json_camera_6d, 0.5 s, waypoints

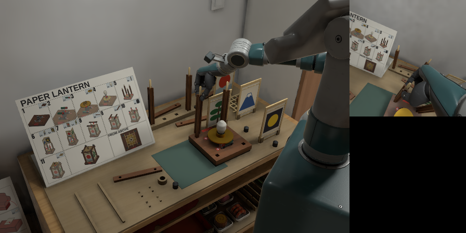R 89 -75 1237, -25 88 42, -51 -48 71, 5, tips 15 32 124, 16 59 125, 7 45 63, -10 42 56, -22 41 51. Base. Camera 881, 0 -82 -58
{"arm": {"position": [0.089, -0.075, 1.237], "rotation": [-0.824, 0.038, -0.566, -0.511, -0.482, 0.711], "gripper": 0.005, "thumb": [0.015, 0.032, 0.124], "index": [0.016, 0.059, 0.125], "middle": [0.007, 0.045, 0.063], "ring": [-0.010, 0.042, 0.056], "little": [-0.022, 0.041, 0.051]}, "base": [0.000, 0.000, 0.000]}

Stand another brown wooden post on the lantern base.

{"arm": {"position": [0.090, -0.066, 1.243], "rotation": [-0.824, 0.037, -0.566, -0.511, -0.483, 0.711], "gripper": 0.000, "thumb": [0.017, 0.044, 0.120], "index": [0.018, 0.048, 0.122], "middle": [0.007, 0.045, 0.062], "ring": [-0.010, 0.043, 0.055], "little": [-0.021, 0.040, 0.052]}, "base": [0.000, 0.000, 0.000]}
